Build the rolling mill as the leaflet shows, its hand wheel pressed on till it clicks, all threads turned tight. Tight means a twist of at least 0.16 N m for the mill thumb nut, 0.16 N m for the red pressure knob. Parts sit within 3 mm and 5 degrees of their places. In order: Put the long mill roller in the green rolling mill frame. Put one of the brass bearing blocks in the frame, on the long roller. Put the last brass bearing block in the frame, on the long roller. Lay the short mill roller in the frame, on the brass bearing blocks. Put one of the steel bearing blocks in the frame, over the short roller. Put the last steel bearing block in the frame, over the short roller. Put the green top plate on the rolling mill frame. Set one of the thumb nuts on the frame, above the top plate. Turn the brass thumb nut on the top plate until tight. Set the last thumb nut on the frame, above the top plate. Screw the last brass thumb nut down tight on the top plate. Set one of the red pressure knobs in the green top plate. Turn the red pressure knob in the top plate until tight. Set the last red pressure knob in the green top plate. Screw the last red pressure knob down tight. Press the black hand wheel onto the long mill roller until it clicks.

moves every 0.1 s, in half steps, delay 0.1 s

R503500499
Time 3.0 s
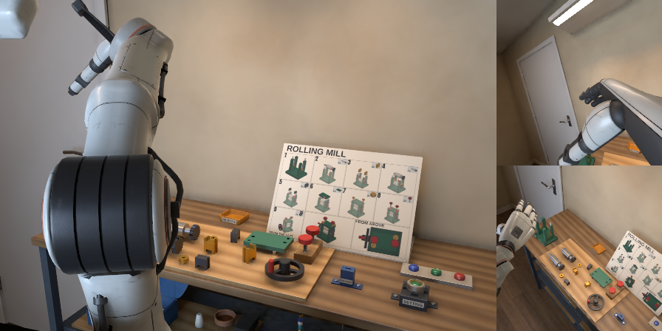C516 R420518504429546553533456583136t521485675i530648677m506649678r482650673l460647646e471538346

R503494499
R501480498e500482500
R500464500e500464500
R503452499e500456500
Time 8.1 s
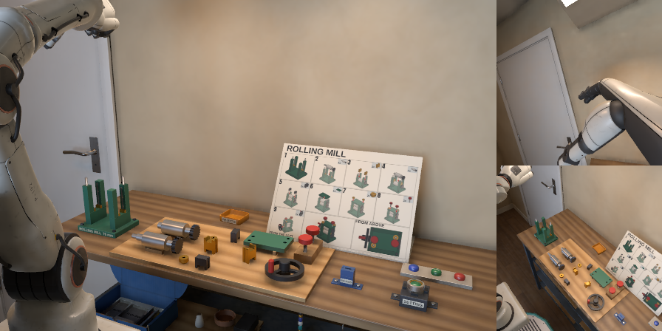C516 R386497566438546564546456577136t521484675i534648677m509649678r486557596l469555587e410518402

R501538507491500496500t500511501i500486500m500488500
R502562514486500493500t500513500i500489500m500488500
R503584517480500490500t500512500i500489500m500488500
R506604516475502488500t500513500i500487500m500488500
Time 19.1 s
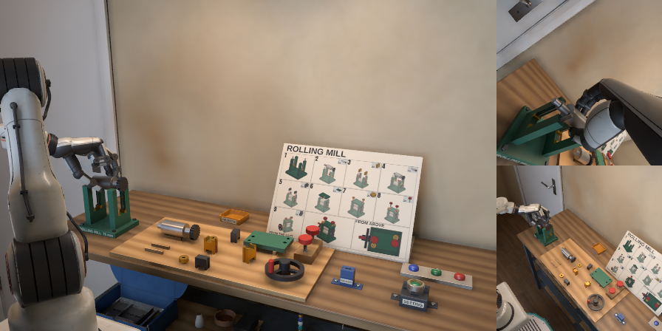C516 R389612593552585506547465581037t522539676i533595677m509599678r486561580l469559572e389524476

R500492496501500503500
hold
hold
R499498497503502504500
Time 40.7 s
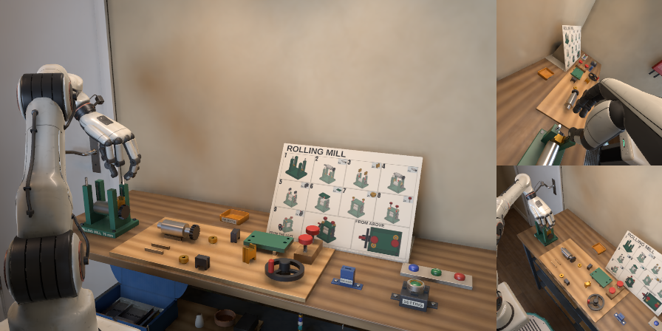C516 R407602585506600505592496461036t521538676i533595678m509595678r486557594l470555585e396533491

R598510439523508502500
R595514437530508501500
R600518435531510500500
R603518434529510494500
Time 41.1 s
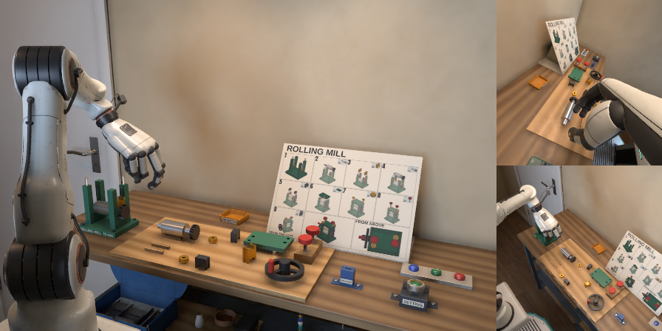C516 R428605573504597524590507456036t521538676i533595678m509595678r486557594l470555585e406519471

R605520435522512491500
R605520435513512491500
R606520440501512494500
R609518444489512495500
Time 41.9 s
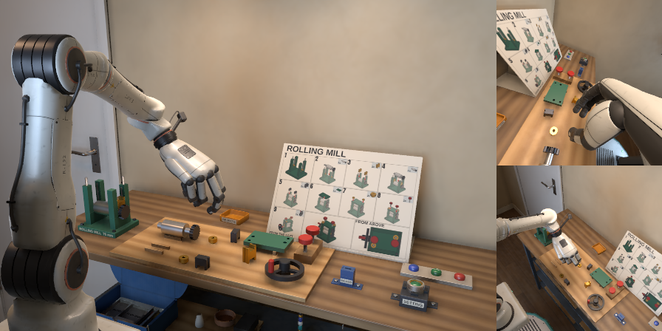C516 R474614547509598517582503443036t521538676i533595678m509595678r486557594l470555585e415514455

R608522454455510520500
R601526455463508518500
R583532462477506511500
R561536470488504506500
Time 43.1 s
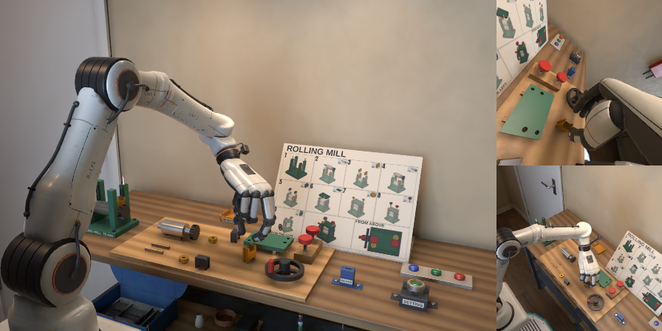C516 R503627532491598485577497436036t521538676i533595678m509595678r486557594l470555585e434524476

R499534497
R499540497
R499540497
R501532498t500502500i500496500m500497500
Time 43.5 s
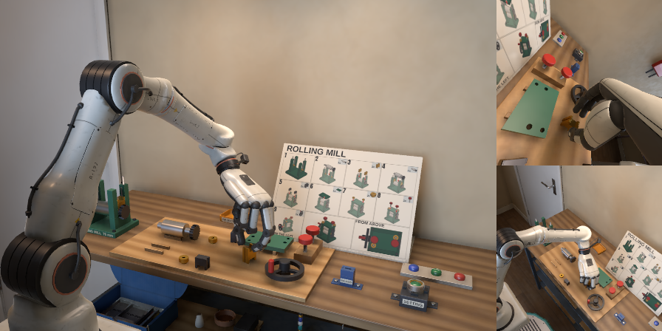C516 R503635532491598484577497436036t521538676i533595678m509595678r486557594l470555585e435526478

R499524497t500505500i500494500m500495500
R499516497
Rt500500501i500499500m499500500
Rt501507499i500495499m499496499r500500499l500500499
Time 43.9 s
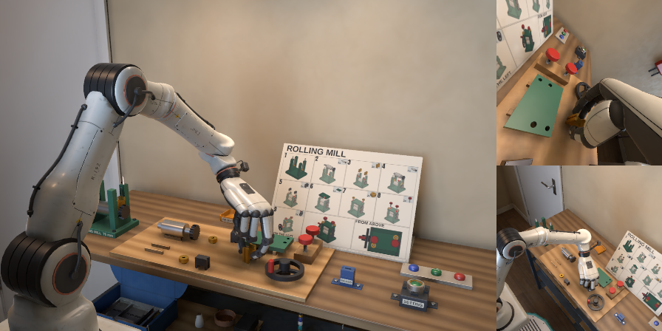C516 R503640533491598485577497436027t521542676i533590678m509590678r486557594l470555585e436527480

Rt500501500i500497500m500498500r500500501l501500500
R499498497500498500500t500505500i500495500m500496500
Rt500503500i500496500m500496500r500500501
Rt500504500i500495500m500496500
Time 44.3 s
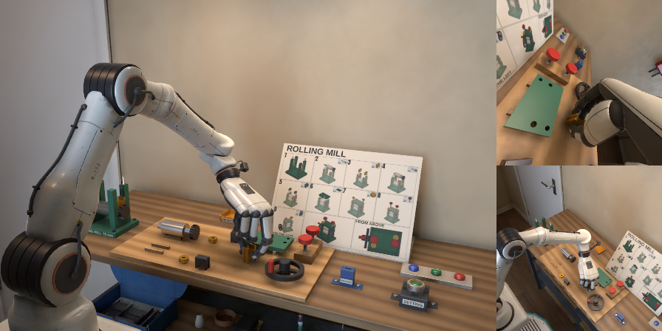C516 R503640532491598485578497437021t522545677i533586678m509588678r486557594l470555585e436527480

Rt500499500i500495500m500496500
Rt500499500i500500499m500496500
Rt500508498i499496499m500498499r500500499
Rt502524493i498491497m500493497r500500496l500501497
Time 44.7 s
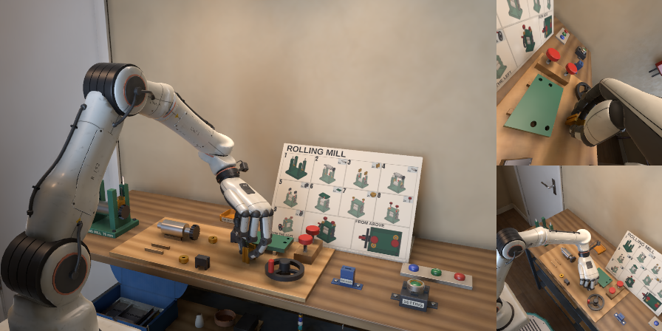C516 R503640532491598485578497437017t521544677i534583678m509583678r486557594l470555585e436527480

Rt504536486i497484494m499488493l500500496
Rt504537485i497482493m499485492r500500496l501500496
Ri497481493m499483492r500500496l501501496
Rr500500496
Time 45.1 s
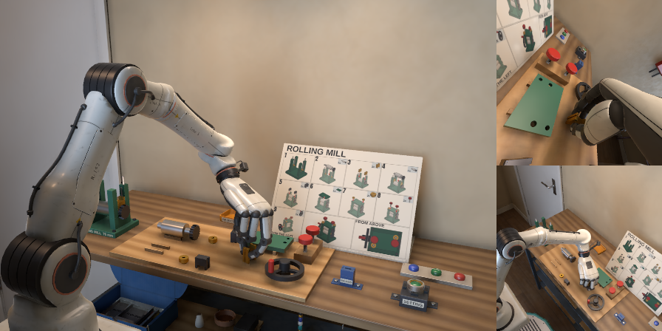C516 R503640532491598485578497437013t521549676i533583678m509583677r486557590l470556581e436527480

Rr500501496l501501497
Rr500501496l500501497
hold
R501496498t505535486r499501496l500501497
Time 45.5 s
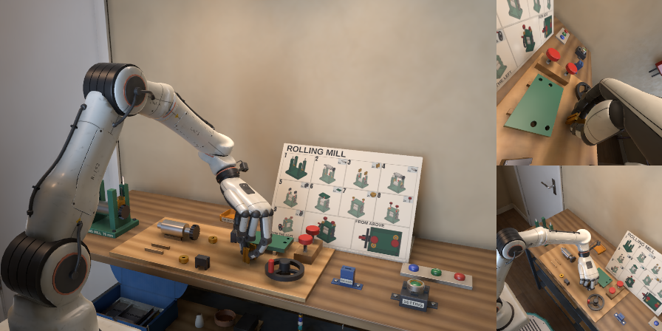C516 R503640532491598485578497437013t521549676i534582678m509583677r486557585l470558576e436527480

R501482498
R498464499r499501497l500501497
R488436501503496499500
R476414504503490499500r500502498
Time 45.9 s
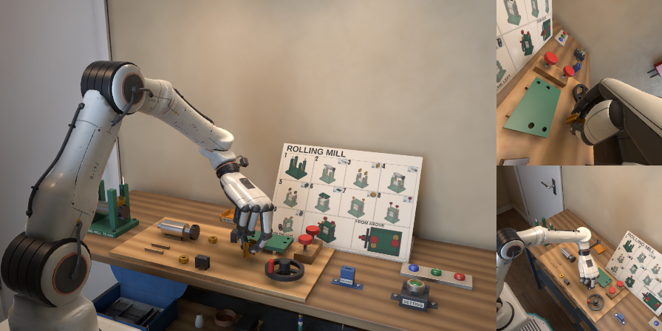C516 R502635533491598485578497437013t521549676i534582678m509583677r486558581l469559573e435526479

R454400507509474500500
R435406511514458498500
R431420509519450493500r499502499
R434434508522446491500
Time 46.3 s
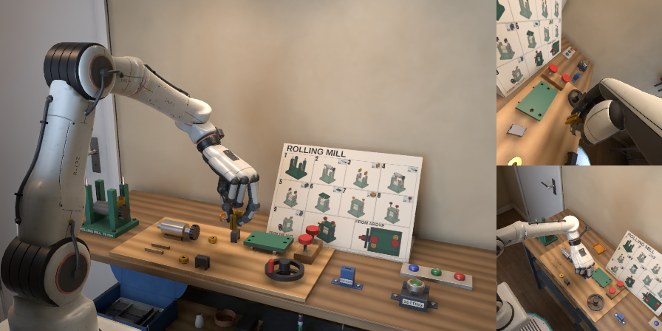C516 R492615535497600492590500457013t521549676i534582678m509583677r486560580l469559572e425517464

R435444511526444488500
R429448515527440486500
R424452519526438483500
R423456523524438483500
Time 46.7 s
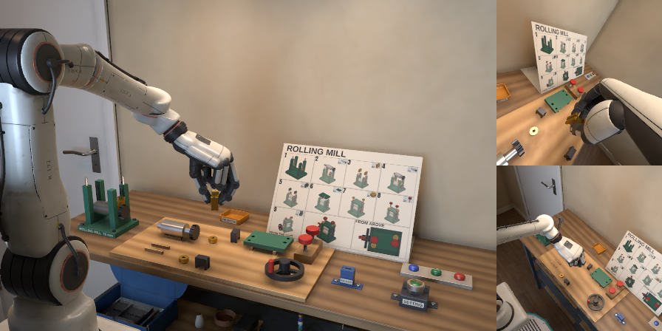C516 R477603539507599510600493500013t521549676i534582678m509583677r485561580l469559572e412511437

R421460526520438481500
R422462529518438480500
R419466534515436483500
R418468536510436483500
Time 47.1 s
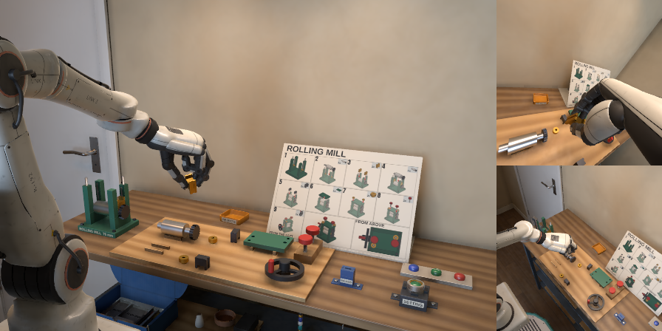C516 R460594547513595529587475543013t521549676i534582678m509583677r485561580l469559572e407514414

R420470537508438484500
R422474538505440485500
R433478534502448487500
R449482529499458493500
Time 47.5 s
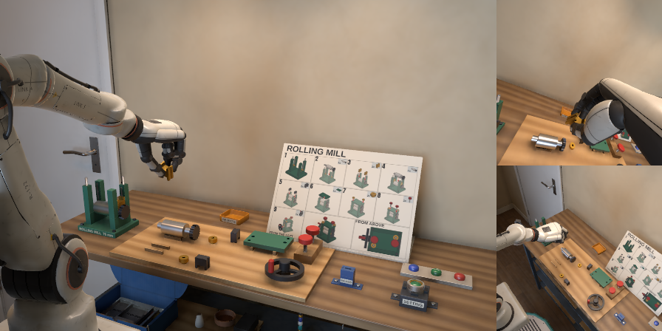C516 R442589555511592537555463575013t521549676i534582678m509583677r485561580l469559572e407517405

R459484525498466495500
R467486522498470495500
R468490520497474496500
R473492518499478497500
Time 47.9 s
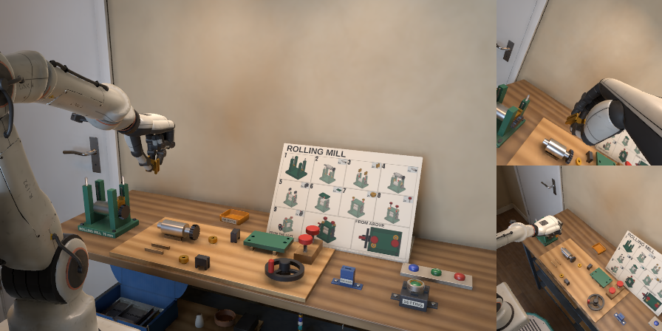C516 R433586560507593537532462587013t521549676i534582678m509583677r485561580l469559572e407516406

R473492518499478497500
R472492517497478496500
R471490519497476496500
R468490520495476497500
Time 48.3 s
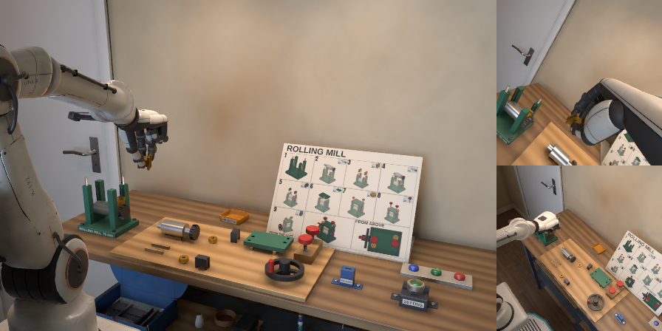C516 R427584564505593536516463592013t521549676i534582678m509583677r485561580l469559572e407515409

R465490523495472496500
R459490525494468495500
R449488531492460494500
R438486541491452491500
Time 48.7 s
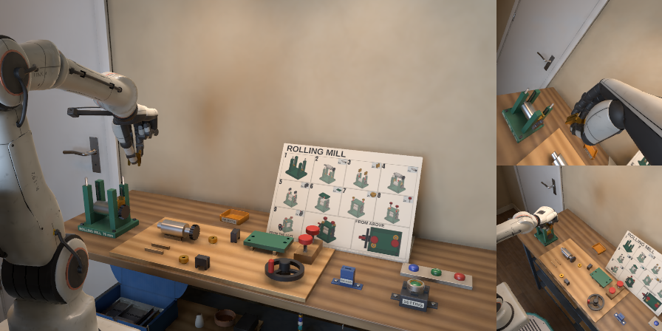C516 R419583568502595532493468594013t521549676i534582678m509583677r485561580l469559572e408514415

R427488549489444490500
R421492553487438489500
R419500557488434488500
R419506559489432486500
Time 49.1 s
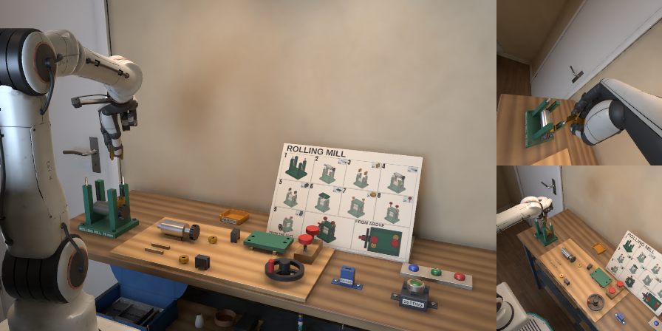C516 R402581579500597523451480585013t521549676i534582678m509583677r485561580l469559572e411511433

R419518563491434487500
R420532564494440488500
R429544559497454492500
R441552549499468497500
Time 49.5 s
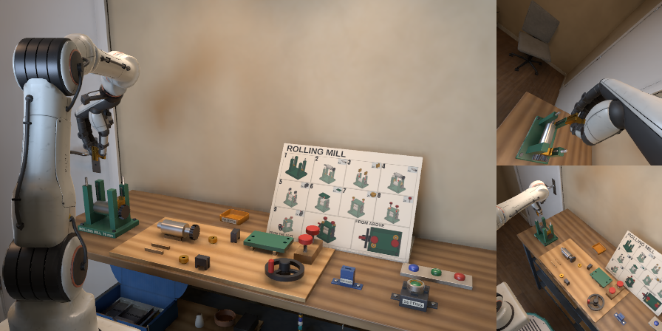C516 R385586592503598518416493554013t521549676i534582678m509583677r485561580l469559572e412515461

R460552532500482500500
R479552516502492501500t506535486i497481492
R494544504
R500542500
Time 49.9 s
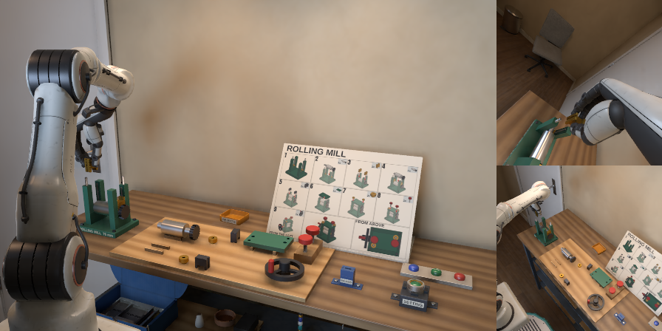C516 R377598599503598518410495543013t522549676i534582678m509583677r485561580l469559572e411521475

R503532499
R502522496
R502512496
R502506496
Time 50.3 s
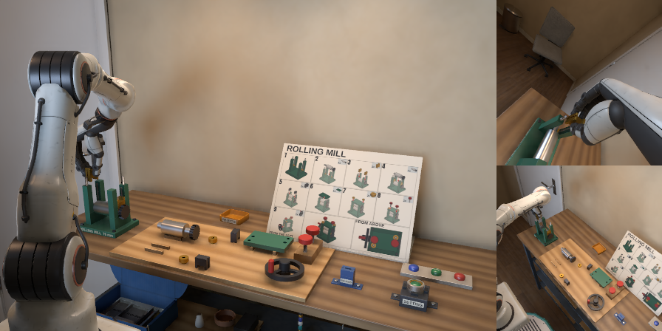C516 R377604599502598518410494543013t522549676i535582678m509583677r485561580l469559572e411521476

R501502498
R501500498
hold
hold
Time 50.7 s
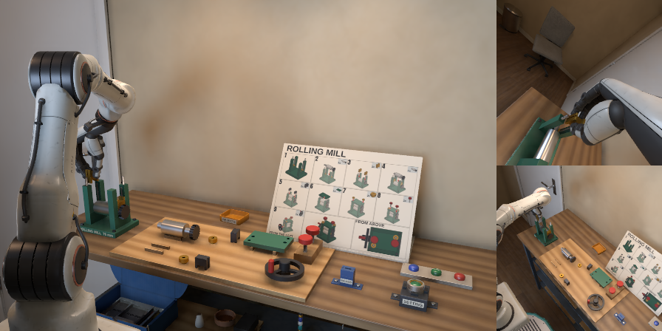C516 R377606599502598518410494543013t522549676i535582678m509583677r485561580l469559572e411521477

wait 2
R504502497
R504506497501498498500
R504508497
R501506498
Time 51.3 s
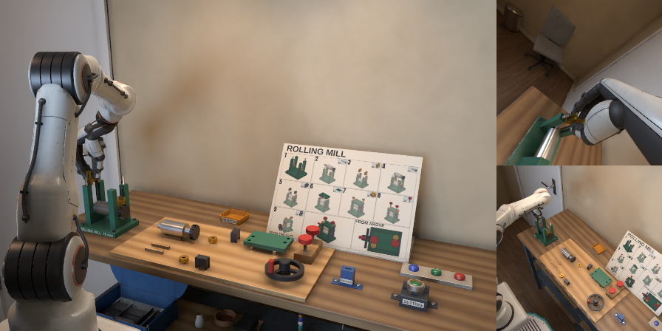C516 R378607599503598518410494543013t522549676i535582678m509583677r485561580l469559572e411522477

R501506498
R502504496
R499504497
R498504499
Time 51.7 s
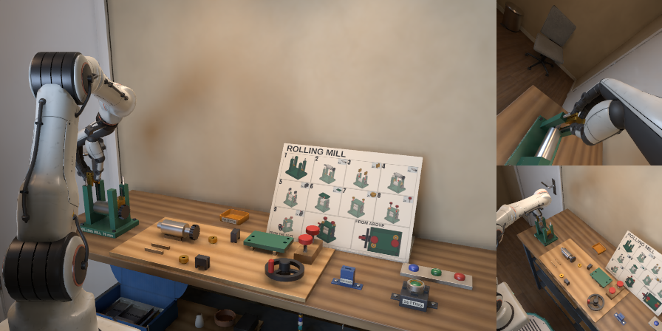C516 R378608599503598518410494543013t522549676i535582678m509583677r485561580l469559572e411522477

R496506500
hold
R500498496
R502500496
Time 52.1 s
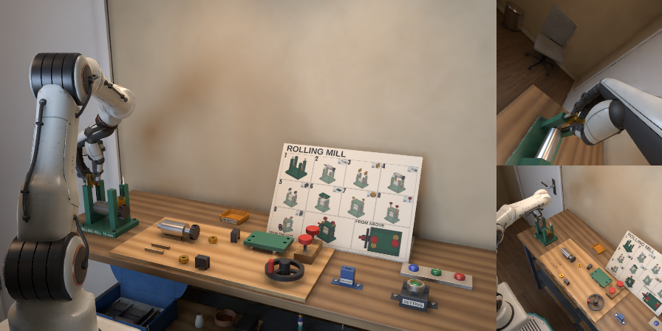C516 R377609599503598518410495543013t522549676i535582678m509583677r485561580l469559572e410522478

R502500496
hold
hold
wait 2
R501510498
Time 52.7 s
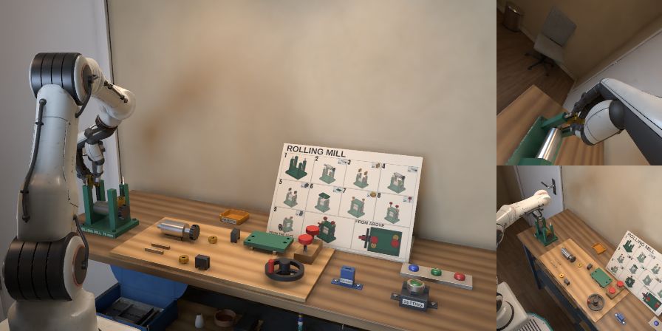C516 R377610599503598518410495543013t522549676i535582678m509583677r485561580l469559572e410522478

R501526498
R502540496
R502542496
R502540496
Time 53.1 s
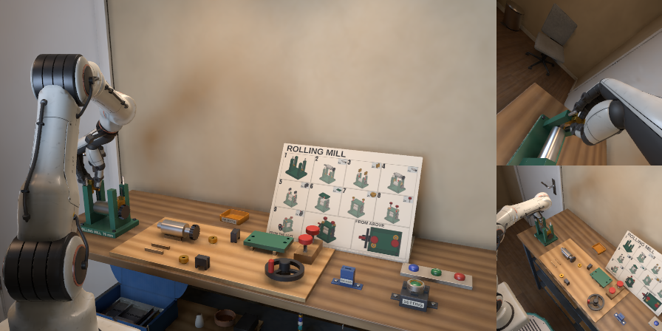C516 R377615599503598518410495543013t522549676i535582678m509583677r485561580l469559572e410523479

R502534496
R500524496
R499516497t504527491i496485495m499487494
R501506498t501509497i499495498m499496498
